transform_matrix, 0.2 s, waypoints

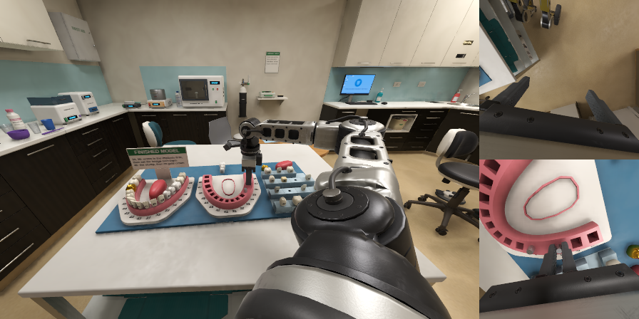R 328 -531 915, 0 0 -100, 44 -90 0, 12. L 377 298 1240, 0 0 -100, 0 100 0, 110. Base. Head -58 28. Camera 89 -77 1279, 47 -75 -47, -85 -53 0
right matrix: 0.900 0.436 0.002 0.328 0.436 -0.900 -0.001 -0.531 0.002 0.002 -1.000 0.915; gripper: 0.012
left matrix: -1.000 -0.001 0.000 0.377 -0.001 1.000 0.000 0.298 0.000 0.000 -1.000 1.240; gripper: 0.110
base: 0.000 0.000 0.000
head: -1.014 0.488

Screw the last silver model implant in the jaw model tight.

right matrix: 0.999 -0.046 0.001 0.328 -0.046 -0.999 -0.002 -0.531 0.002 0.002 -1.000 0.915; gripper: 0.009
left matrix: -1.000 -0.001 0.001 0.377 -0.001 1.000 0.000 0.298 -0.001 0.000 -1.000 1.241
base: -0.001 0.000 0.000
head: -1.013 0.488
